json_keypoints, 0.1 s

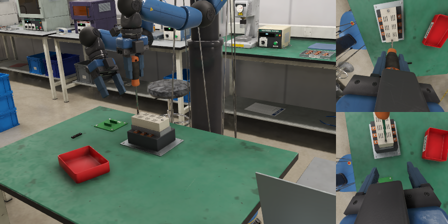R 514 -235 163, 32 46 -83, 92 -37 15, 76. L 552 -135 243, 0 -2 -100, 76 -65 1, 31. Base. Camera 1668 281 560, -90 -25 -36, -25 97 -5
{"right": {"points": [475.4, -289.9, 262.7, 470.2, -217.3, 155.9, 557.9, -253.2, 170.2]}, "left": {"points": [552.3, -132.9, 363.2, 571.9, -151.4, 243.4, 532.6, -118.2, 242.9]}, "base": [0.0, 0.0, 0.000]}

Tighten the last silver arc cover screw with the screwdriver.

{"right": {"points": [476.0, -290.0, 262.7, 470.7, -217.3, 156.0, 558.4, -253.2, 170.2]}, "left": {"points": [553.9, -133.4, 361.9, 556.6, -144.5, 242.0, 549.1, -125.6, 241.8]}, "base": [0.1, 0.0, 0.000]}
